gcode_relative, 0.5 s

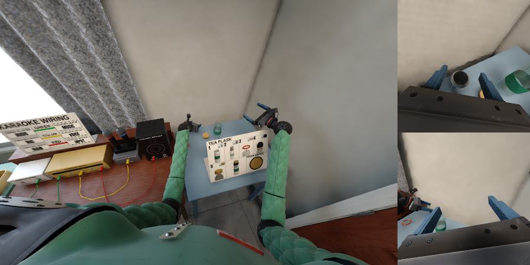R 848 -200 1113, 72 69 -7, 66 -66 35, 110. L 907 183 868, 83 -22 -52, -26 -97 0, 74. Base. Camera 140 13 1656, 65 12 -75, 18 -98 0

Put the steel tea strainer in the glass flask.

T1 G91 G1 X-0.4 Y0.1 Z0.3
T2 G91 G1 X0.7 Y0.3 Z-3.0
